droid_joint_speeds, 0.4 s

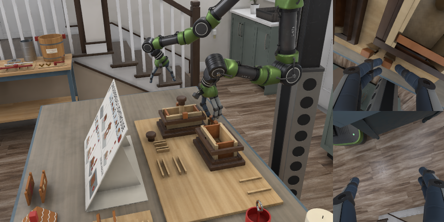R joints 18 38 39 -13 -115 -19, 569 -399 -15, 0 0 -100, 100 0 0, 126, tips 0 -75 146, 12 74 147, -12 74 147. L joints 18 -13 123 31 -102 115, 358 275 66, -15 10 -98, 54 -83 -17, 27, tips 0 23 145, 12 -22 147, -12 -21 147. Torso joints 813. Base. Camera 554 1509 699, 0 -90 -44, -100 2 -4

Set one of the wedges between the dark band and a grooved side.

[0.00, 0.00, 0.00, 0.00, 0.00, 0.00, 0.00, 0.000, 0.000, 0.000, 0.000, 0.000, 0.000, 0.000, 0.000, 0.000, 0.00, 0.00, -0.02, 0.00, 0.02, -0.01, 0.91, 0.000, -0.017, 0.000, 0.000, 0.021, 0.000, 0.000, 0.019, 0.000, 0.000, 0.000, 0.000, 0.000]
